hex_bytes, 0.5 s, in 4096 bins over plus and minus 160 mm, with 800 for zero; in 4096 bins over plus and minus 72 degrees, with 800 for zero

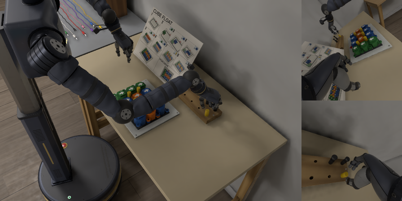R 266 993 879, 0 100 1, 100 0 7, 30, tips 15 24 124, 24 69 125, 7 69 125, -10 40 66, -21 39 59. L -145 960 1194, 0 100 0, -73 0 69, 41, tips 15 -8 125, 15 -85 125, 6 -43 74, -10 -40 66, -21 -39 60. Camera 1089, 0 74 68, 100 0 0

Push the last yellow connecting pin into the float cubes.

8017FF9148027F2800C868038387FA8017AF8018007B97FF7F480A8068087F6813800800800800800800918800800800800800800800800800800800800800800800
